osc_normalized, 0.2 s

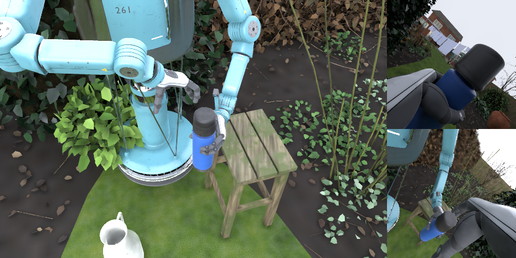R 430 43 920, 0 0 -100, -21 98 0, 96, tips 15 -12 123, 21 106 124, 4 106 125. L 439 111 729, 28 -96 -5, -96 -28 0, 51, tips 15 -14 123, 21 -80 125, 4 -80 125. Camera 1009 -63 1491, -63 17 -76, 27 96 0

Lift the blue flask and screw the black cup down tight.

[0.000, 0.000, 0.000, -0.002, -0.001, 0.597, -1.00, 0.000, 0.000, 0.000, 0.000, 0.000, 0.000, 0.000, 0.000, 0.000, -0.016, -0.249, -0.004, 0.004, 0.004, -0.118, 0.25, 0.000, 0.000, 0.000, 0.000, 0.000, 0.000, 0.000, 0.000, 0.000]
